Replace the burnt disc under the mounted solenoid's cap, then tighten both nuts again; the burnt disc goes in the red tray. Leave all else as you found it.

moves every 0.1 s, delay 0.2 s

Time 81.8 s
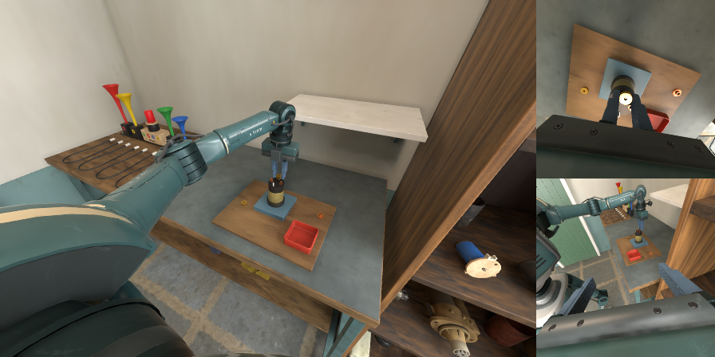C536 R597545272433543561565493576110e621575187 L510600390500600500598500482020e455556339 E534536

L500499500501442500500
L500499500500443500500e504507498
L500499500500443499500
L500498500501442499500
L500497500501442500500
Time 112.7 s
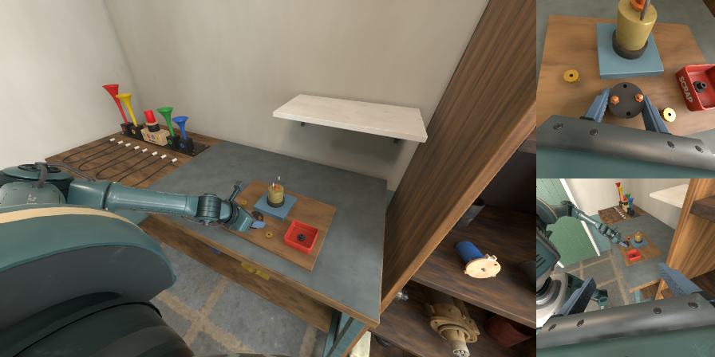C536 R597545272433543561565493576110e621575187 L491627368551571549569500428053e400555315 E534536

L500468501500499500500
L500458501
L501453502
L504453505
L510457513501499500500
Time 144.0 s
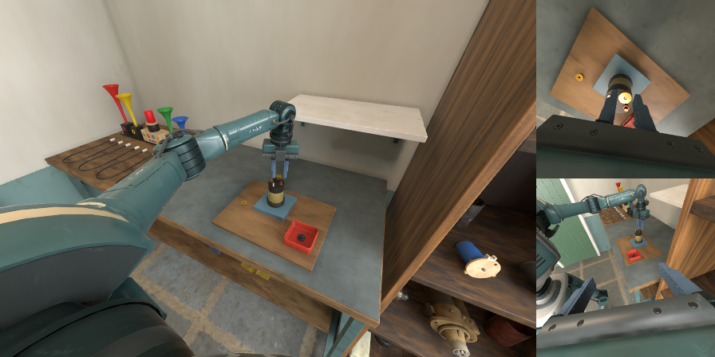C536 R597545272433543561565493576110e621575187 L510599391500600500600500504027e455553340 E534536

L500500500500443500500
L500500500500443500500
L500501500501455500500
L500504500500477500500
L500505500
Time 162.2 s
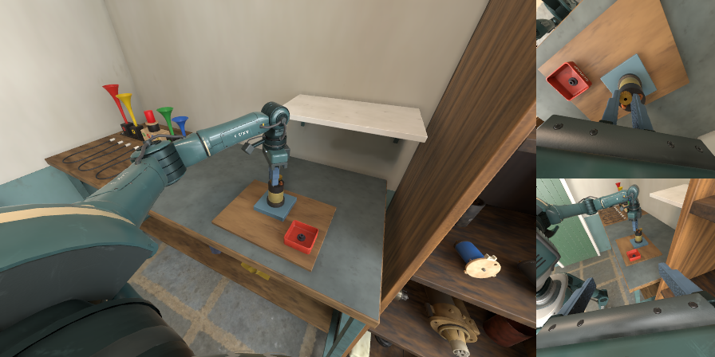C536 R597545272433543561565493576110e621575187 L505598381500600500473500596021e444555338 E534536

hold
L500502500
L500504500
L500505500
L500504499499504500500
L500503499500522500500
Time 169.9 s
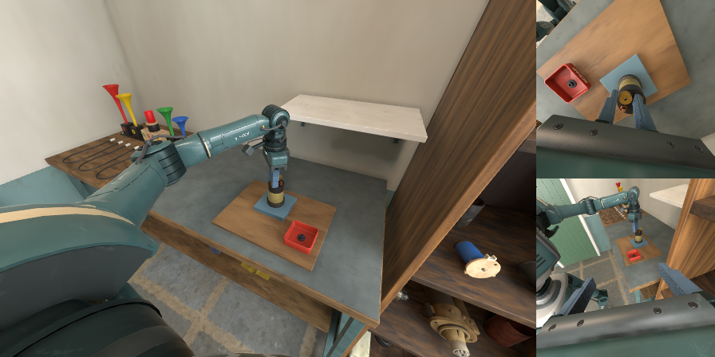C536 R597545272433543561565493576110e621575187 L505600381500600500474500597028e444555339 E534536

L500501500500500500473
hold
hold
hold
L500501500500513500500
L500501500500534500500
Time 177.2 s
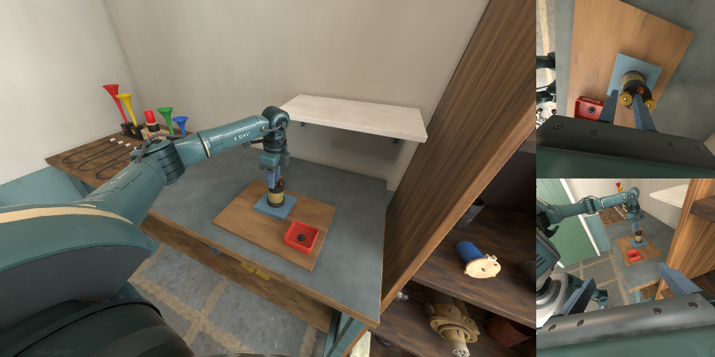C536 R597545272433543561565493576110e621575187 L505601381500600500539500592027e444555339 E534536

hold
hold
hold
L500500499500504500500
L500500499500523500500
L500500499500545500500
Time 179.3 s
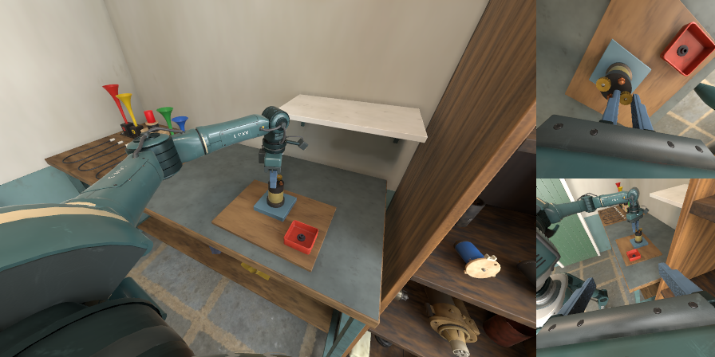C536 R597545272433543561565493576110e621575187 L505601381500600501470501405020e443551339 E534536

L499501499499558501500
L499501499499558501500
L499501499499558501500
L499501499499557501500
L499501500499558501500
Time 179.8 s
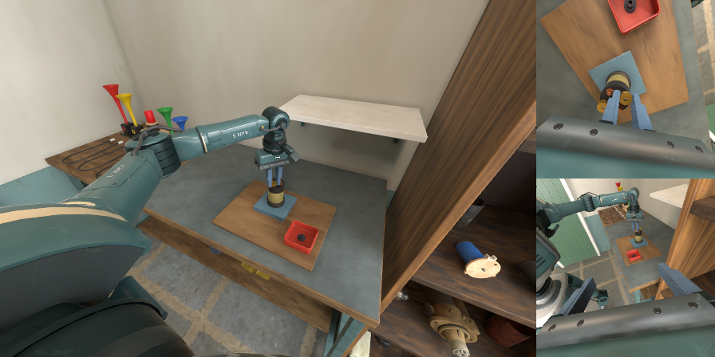C536 R597545272433543561565493576110e621575187 L505601381501600501405501468020e442550339 E534536

L499501500499558501500
L499501500499555501500
L499501499499536501500
hold
L500501499500502501500
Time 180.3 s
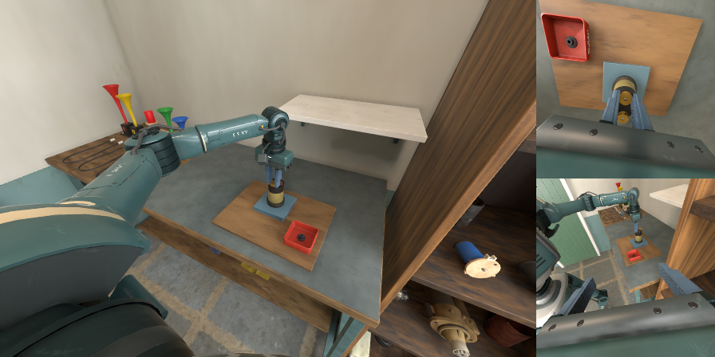C536 R597545272433543561565493576110e621575187 L505601381501600500424501564020e442550339 E534536

hold
L500501500500500501510
L499501500500500501507
L500500500
hold
hold
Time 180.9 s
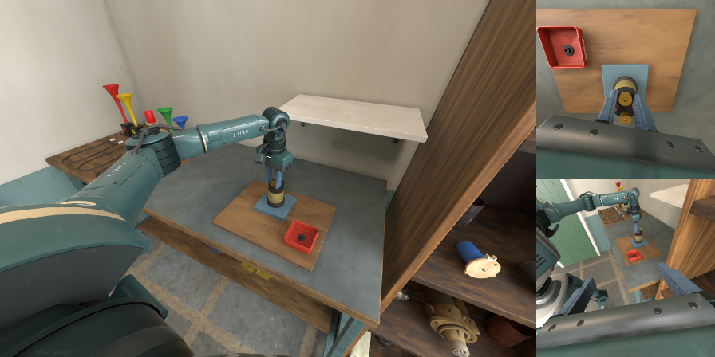C536 R597545272433543561565493576110e621575187 L505601381500600500425500566027e443550339 E534536

L500497500
L500494500500496500500
L500495500500476500500
L500498500500455500500
L500500500501445500500
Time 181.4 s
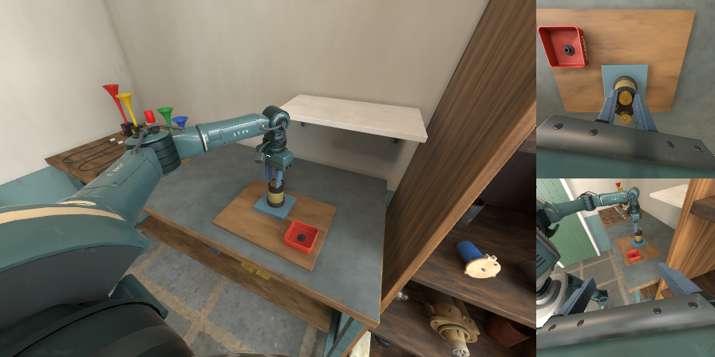C536 R597545272433543561565493576110e621575187 L505600381500600500424500565027e443549339 E534536

L500500500501443500500
L500500500501442499500e498498500
L500501500500441499500
L500500500500442500500
L500500500500442500500
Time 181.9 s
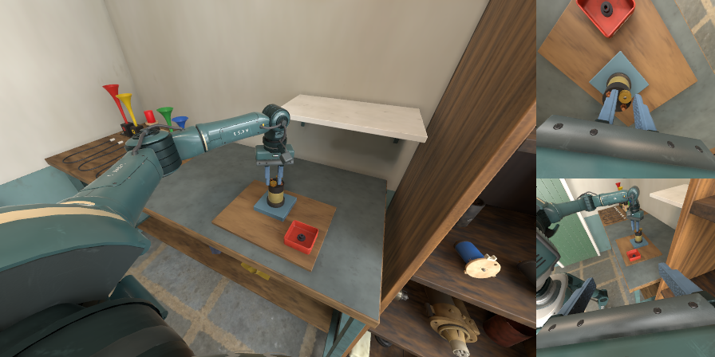C536 R597545272433543561565493576110e621575187 L505599381500600500405500467027e442549339 E534536

L500500500501442500500
L500500500501441500500
L500500500501442500500
L501500500500442500500
L500500500500442500500
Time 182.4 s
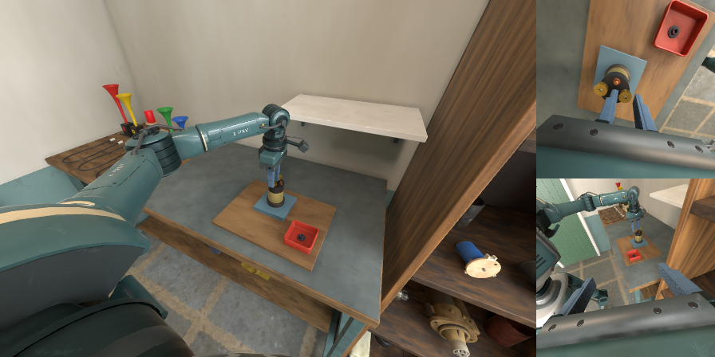C536 R597545272433543561565493576110e621575187 L505599381500600500481500402027e443550339 E534536

L500500500501442500500
L500500500501442500500
L500500500501442500500
L500500500500442500500
L500500500500442499500
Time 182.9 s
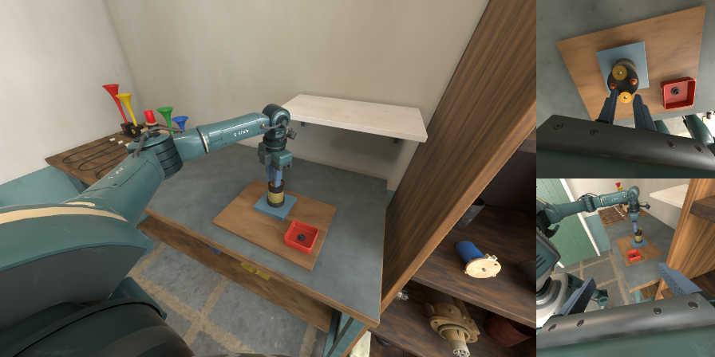C536 R597545272433543561565493576110e621575187 L505599381500600500576500434027e443552339 E534536

L500500500501441500500
L500500500501443500500
L500500500501442500500
L499500500500442500500
L500500500500442500500
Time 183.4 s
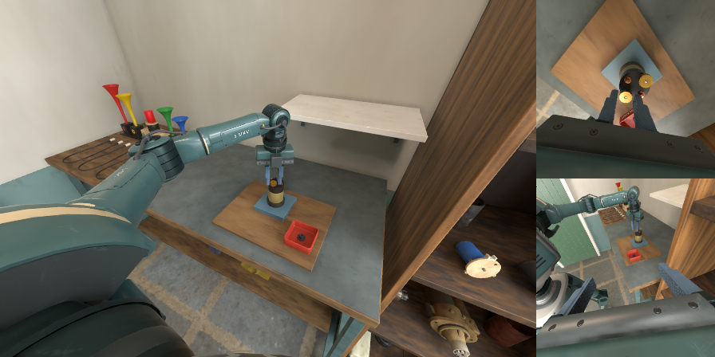C536 R597545272433543561565493576110e621575187 L505599381500600500595500532027e443553339 E534536

L500501500500446500500e500499500
L500503500500466500500
L500505500500486500500
hold
L500502500
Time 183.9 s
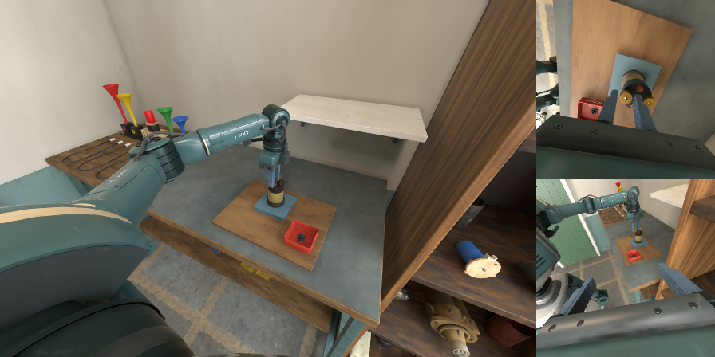C536 R597545272433543561565493576110e621575187 L505600381500600500541500591027e443554339 E534536

hold
hold
L500500500500501500473
hold
hold
hold
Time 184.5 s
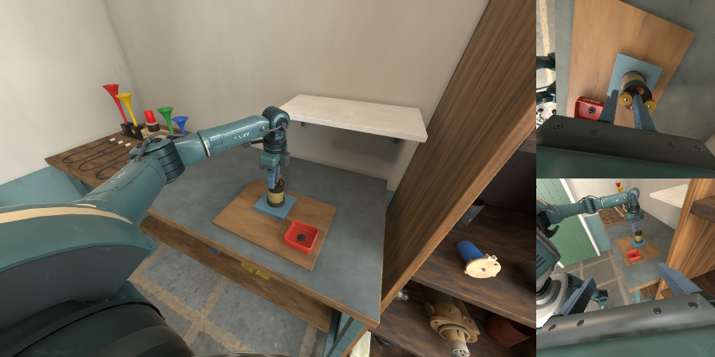C536 R597545272433543561565493576110e621575187 L505601381500600500540500592022e443554339 E534536

L500500500500512500500
L500500500500534500500
L500500499500551500500
L500500499500557500500
L500500499499558500500
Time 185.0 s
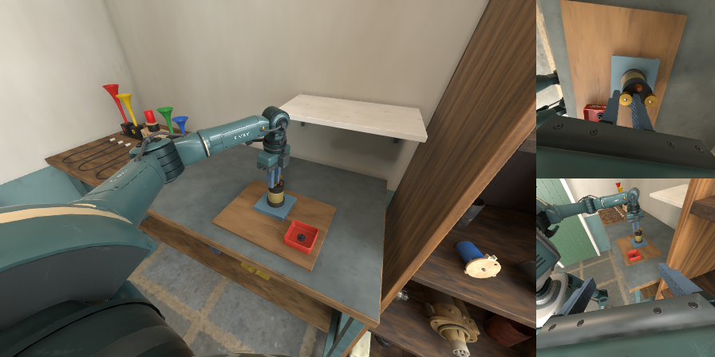C536 R597545272433543561565493576110e621575187 L505601381500600500573500568021e443554339 E534536

L500500499499559500500
L500500499499558501500
L500500499499558501500
L500500499499559501500
L500500499499558500500
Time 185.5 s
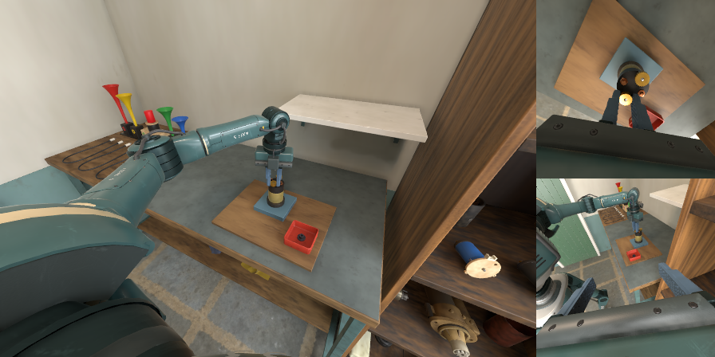C536 R597545272433543561565493576110e621575187 L505601381500600500595500470021e443552339 E534536

L499500499499558500500
L499500499499558500500
L499500499499558500500
L500500499499558500500
L499500499499559501500
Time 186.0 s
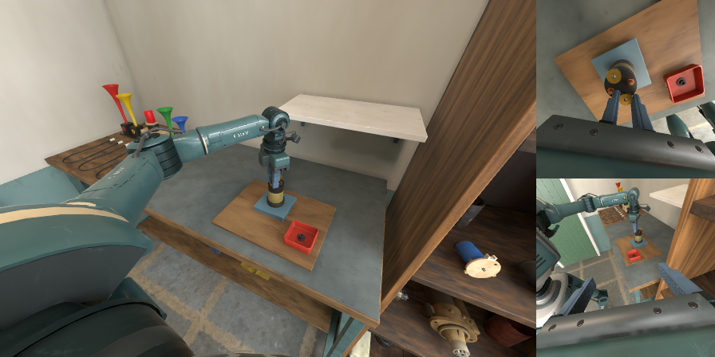C536 R597545272433543561565493576110e621575187 L505601381500600500532500405021e443551339 E534536

L499500500499558501500
L499500500499558501500
L499500500499558501500
L499500500499558501500
L499500500499558501500
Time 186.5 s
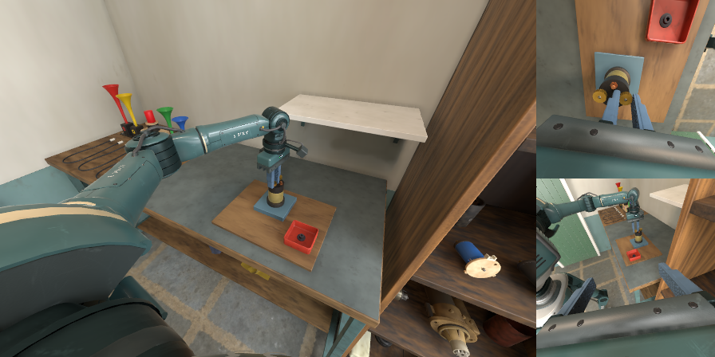C536 R597545272433543561565493576110e621575187 L505601381500600501426501433021e443550339 E534536

L499501500499557501500
L499501500499557501500
L499501500499559501500
L500501500500559501500
L500501500500545501500
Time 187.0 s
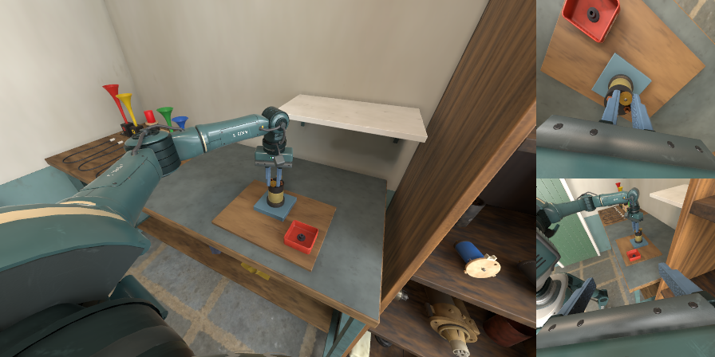C536 R597545272433543561565493576110e621575187 L505601381501600500402501520021e442550339 E534536

L500501500500523501500
hold
hold
L500501500500500500510
L500501500500500500506
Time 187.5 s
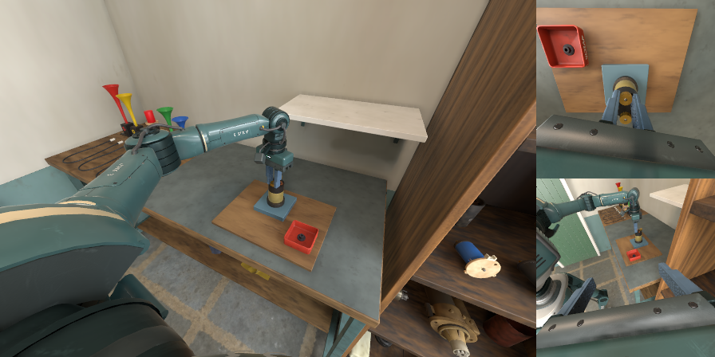C536 R597545272433543561565493576110e621575187 L505601381500600500425500566021e443549339 E534536

hold
L500499500
hold
L500496500
L500494500500496500500
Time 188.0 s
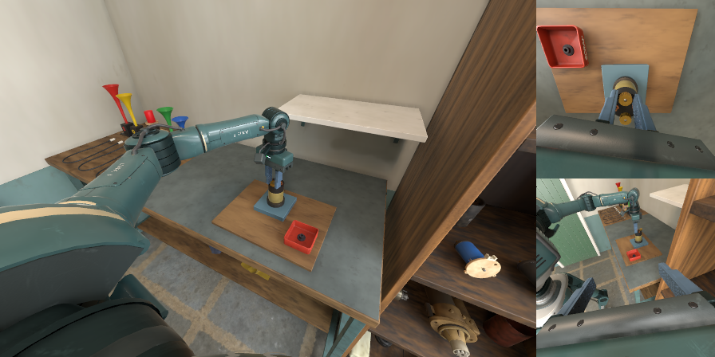C536 R597545272433543561565493576110e621575187 L505601381500600500425500566027e443549339 E534536

L500495500500477500500
L500498500500456500500
L500500500500445500500
L500501500501442500500
L500500500501442500500
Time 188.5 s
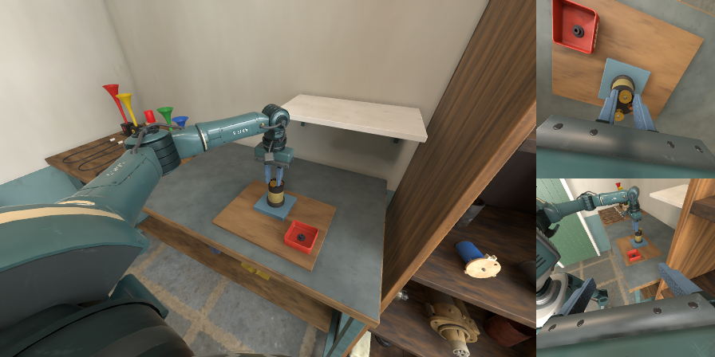C536 R597545272433543561565493576110e621575187 L505599381500600500402500519027e443549339 E534536

L500500500500442500500e500498500
L500500500500441500500
L500500500501441500500
L500500500501443500500
L500500500501443500500
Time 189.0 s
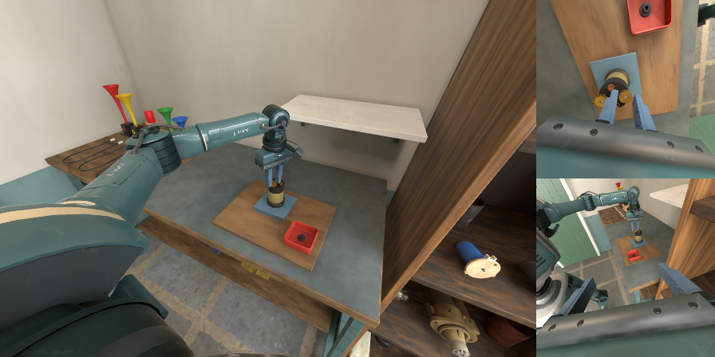C536 R597545272433543561565493576110e621575187 L505600381500600500435500424027e443550339 E534536

L500500500500442500500
L500500500500441499500
L500500500501442500500
L500500500501443500500
L501500500501442500500
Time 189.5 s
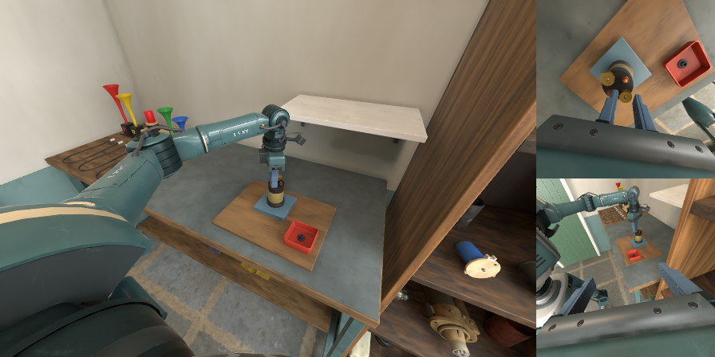C536 R597545272433543561565493576110e621575187 L505600381500600500532500405027e443551339 E534536

L500500500500441500500
L500500500500442500500
L500500500501442500500
L500500500501442500500
L500500500501442500500
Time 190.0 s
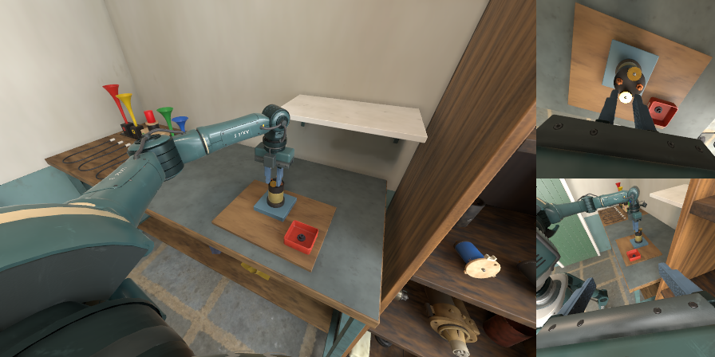C536 R597545272433543561565493576110e621575187 L505600381500600500596500471027e443552339 E534536

L500500500500441500500
L500500500500442500500e500499500
L500500500500442500500
L500500500501447500500
L500503500501465500500
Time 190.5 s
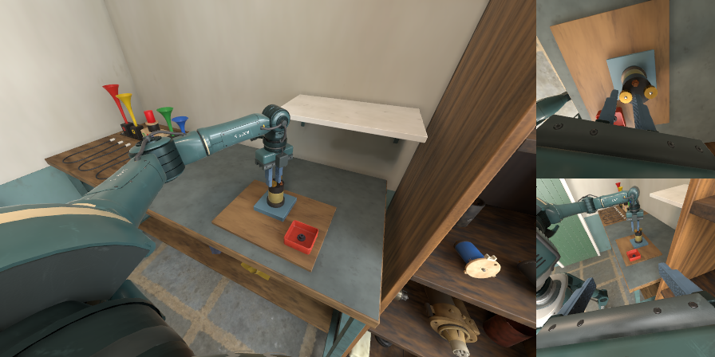C536 R597545272433543561565493576110e621575187 L505599381500600500566500575027e444553339 E534536

L500506500
hold
L500502500500500500500
L500500500
hold
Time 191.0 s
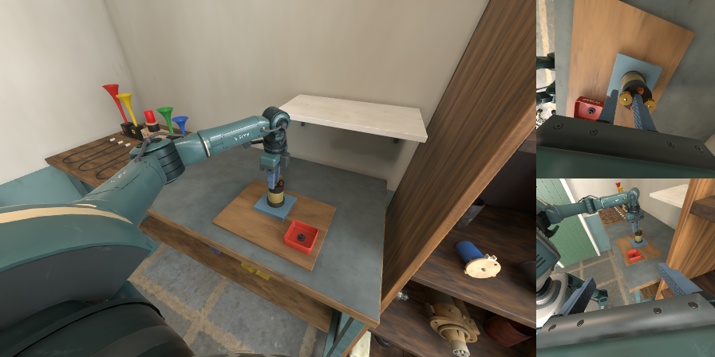C536 R597545272433543561565493576110e621575187 L505601381500600500539500592027e443554339 E534536

L500500500500500500473
hold
hold
hold
L500500500500504500500
L500500500499522500500
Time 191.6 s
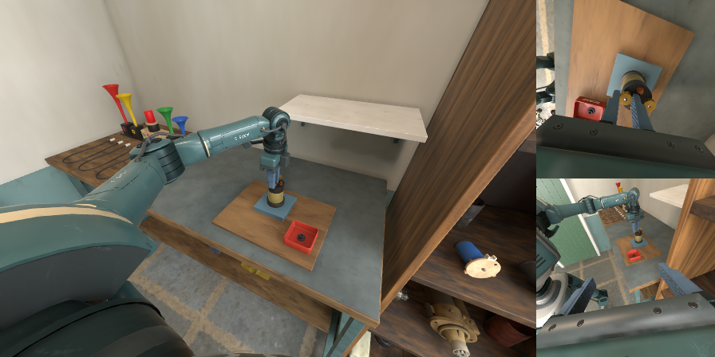C536 R597545272433543561565493576110e621575187 L505601381500600500539500592021e443554339 E534536

L500500500499542500500
L500500500499553500500
L500500500499555500500
L500500500499556500500
L500500500499556500500
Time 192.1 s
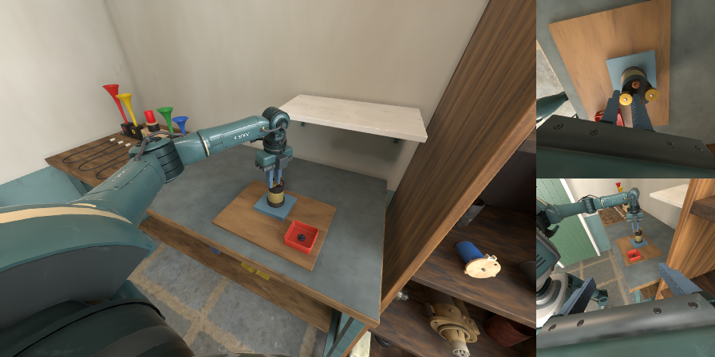C536 R597545272433543561565493576110e621575187 L505601381500600500589500546021e443553339 E534536

L500500500500556501500
L500500500500555501500
L500500500500555500500
L500500500499555500500
L500500500499556501500
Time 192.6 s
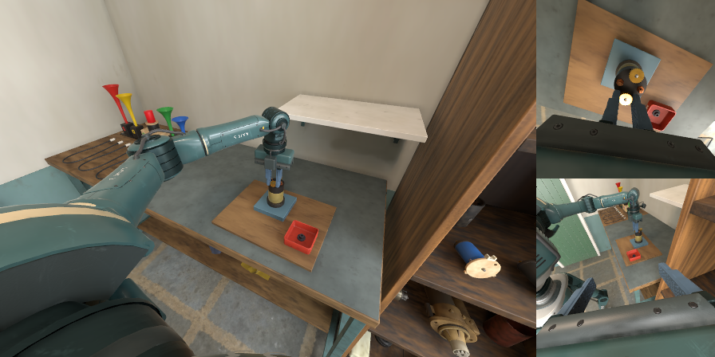C536 R597545272433543561565493576110e621575187 L505601381500600500587500450021e443552339 E534536

L500500500500556501500
L500500500500555500500
L500500500499555500500
L500500500499555500500
L500500500499555500500
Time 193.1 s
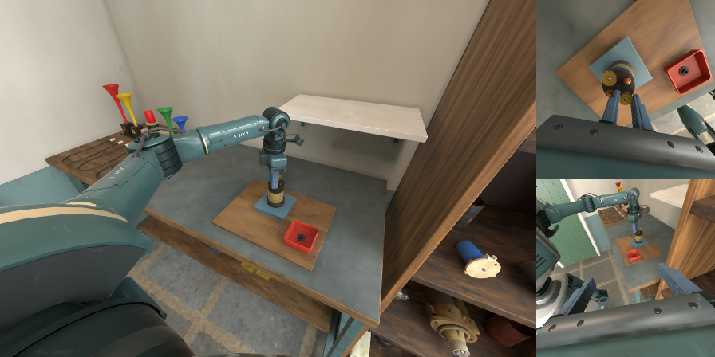C536 R597545272433543561565493576110e621575187 L505601381500600500504500400021e443551339 E534536

L500500500499555500500
L500500500499555500500
L500500500499555500500
L500500499499555501500
L500500499499556501500
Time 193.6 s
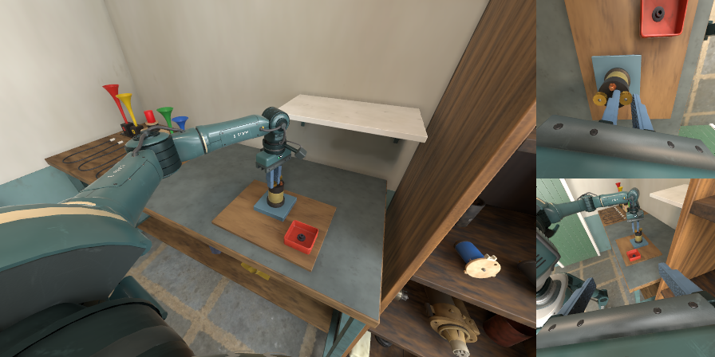C536 R597545272433543561565493576110e621575187 L505601381500600500419501442021e443550339 E534536

L500500499499555501500
L499499500499549500500
L499499500500542500500
L500499500500534500500
L500499500500527500500
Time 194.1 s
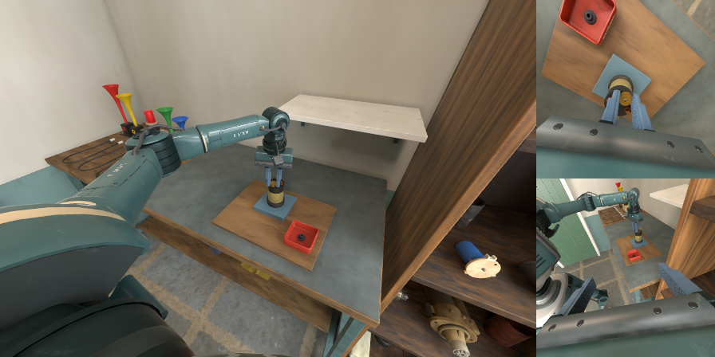C536 R597545272433543561565493576110e621575187 L505601381500600500402500520021e443550339 E534536

L500499500500517500500
hold
hold
hold
L500499500500500501510
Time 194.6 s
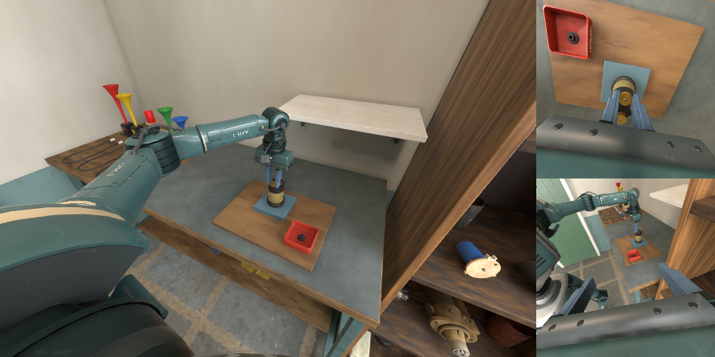C536 R597545272433543561565493576110e621575187 L505601381500600500413500550021e442550339 E534536

L500498500500500501506
hold
L500498500500499500500
L499491498500491500500
L498482496500481500500
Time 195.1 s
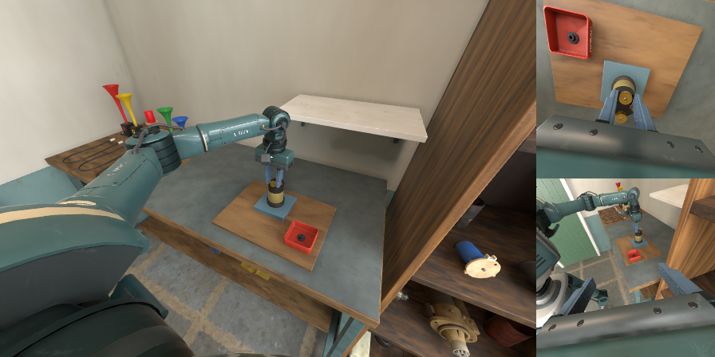C536 R597545272433543561565493576110e621575187 L505600381500600500413500550027e443549339 E534536

L497479493500473500500
L496482491500471500500
L497490494500480500500
hold
hold
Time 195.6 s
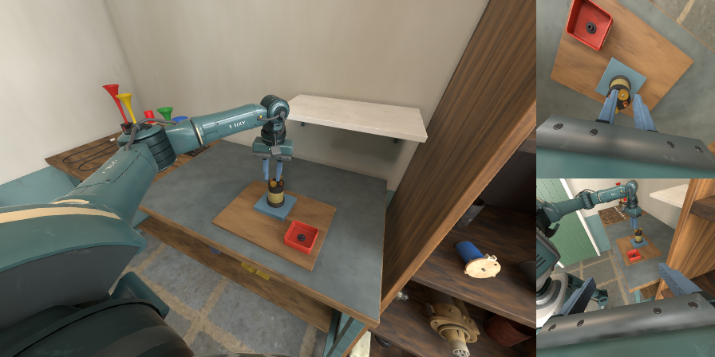C536 R597545272433543561565493576110e621575187 L503592378500600500401500512027e440547339 E534536

hold
hold
hold
L500501500
hold
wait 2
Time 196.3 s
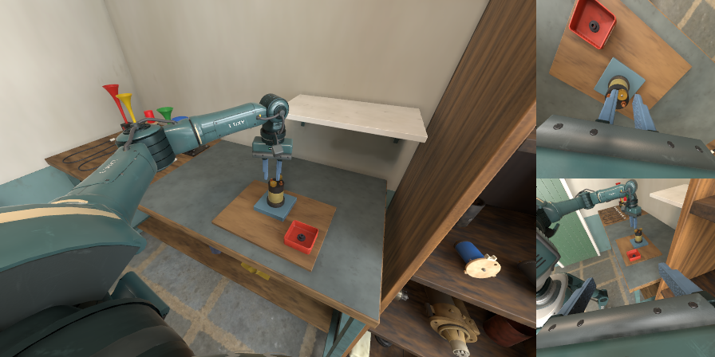C536 R597545272433543561565493576110e621575187 L503592378500600500401500511027e440547339 E534536

L498497495501490500540
L496494490501478500540
L494491486500469500540e487495497
L493489484500463499540
L493488483500460499540
L493488483500459500540
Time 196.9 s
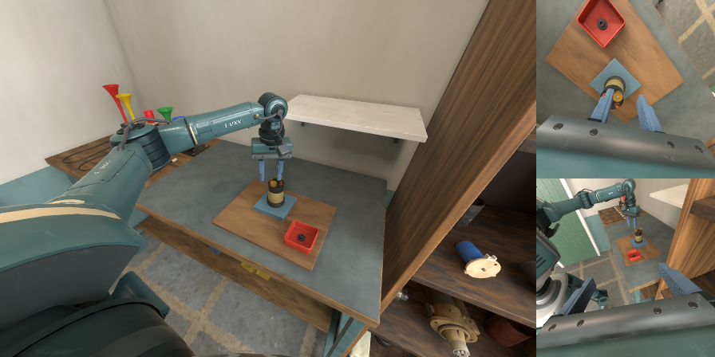C536 R597545272433543561565493576110e621575187 L502589374500600500403500478050e436545338 E534536

L493489483500459500540
L494489484500461500538
L494491486500467500500
L496493490500475500500
L498496494500486500500
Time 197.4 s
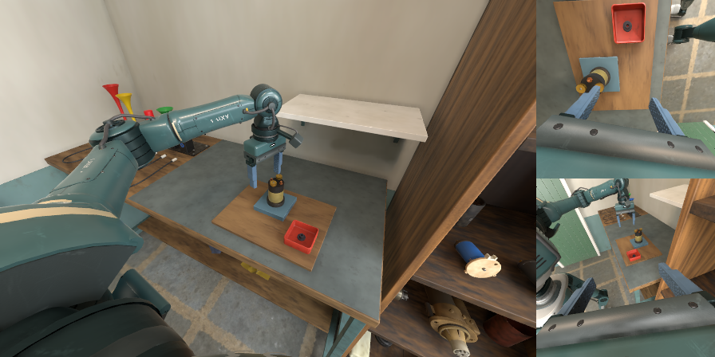C536 R597545272433543561565493576110e621575187 L498583365500600501441500419095e430544336 E534536

L499499498
hold
hold
hold
hold
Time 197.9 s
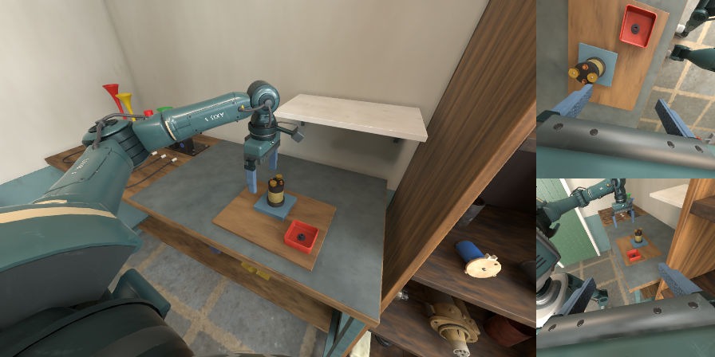C536 R597545272433543561565493576110e621575187 L497582363500600501456501410110e429543336 E534536

hold
hold
hold
hold
hold
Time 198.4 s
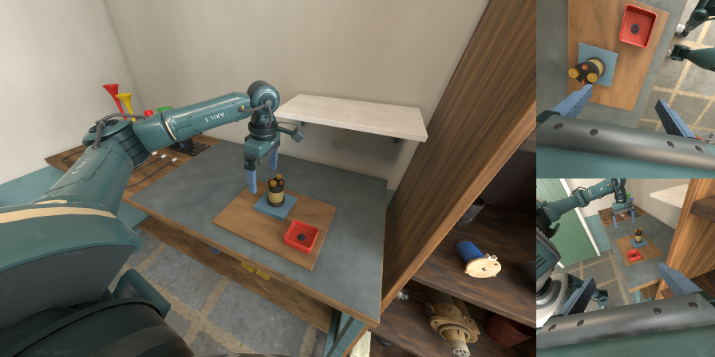C536 R597545272433543561565493576110e621575187 L497582363500600501456500410110e429544336 E534536

done
